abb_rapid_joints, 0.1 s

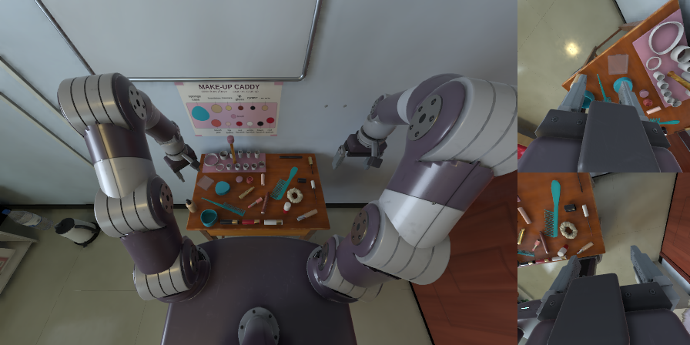R joints 21 7 15 109 0 50 -21, 377 -308 1027, 0 0 -100, 0 -100 0, 94. L joints 14 31 4 115 -1 30 30, 417 278 911, 0 1 -100, 68 -73 -1, 61. Torso joints 684. Base. Head 0 57. Camera 12 0 1547, 54 0 -84, 0 -100 0
T_ROB_R: MoveAbsJ [20.8,6.6,15.2,108.6,0.1,49.8,-20.9], vmax, fine, tool0;
T_ROB_R: g_MoveTo 94.0;
T_ROB_L: MoveAbsJ [13.8,31.3,4.2,114.8,-0.6,29.8,29.9], vmax, fine, tool0;
T_ROB_L: g_MoveTo 61.0;
Set_torso [684.3];
Set_base [0.0,0.0,0.0];
Set_head [0.1,57.2];

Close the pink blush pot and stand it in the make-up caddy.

T_ROB_R: MoveAbsJ [20.9,6.6,15.2,108.6,0.1,49.8,-21.0], vmax, fine, tool0;
T_ROB_L: MoveAbsJ [6.8,34.0,5.7,113.5,-0.6,26.4,49.2], vmax, fine, tool0;
T_ROB_L: g_MoveTo 55.0;
Set_head [0.2,57.1];
